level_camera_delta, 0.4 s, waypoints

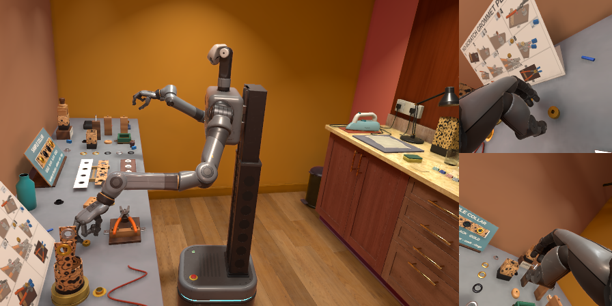R -519 500 2068, -58 82 3, -81 -58 6, 26, tips 16 25 124, 25 68 124, 6 68 124, -13 40 66. L -450 752 1065, -1 100 -2, 71 3 70, 42, tips 17 -17 123, 26 -76 125, 6 -76 125, -13 -40 67. Base. Camera 809, 3 34 94, 100 -9 0

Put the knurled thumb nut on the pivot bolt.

R500500500500500500499t500500500i500499500m500500500r500500499 L497502504501499500501t500501500i500500500m500500500r500500500 B500500500
